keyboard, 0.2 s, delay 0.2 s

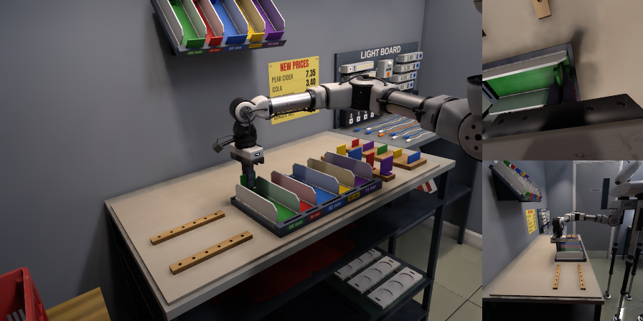R -14 407 873, -1 100 0, -54 0 84, 4. Base. Camera 484, -3 36 93, 100 9 0

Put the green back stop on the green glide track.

> z14
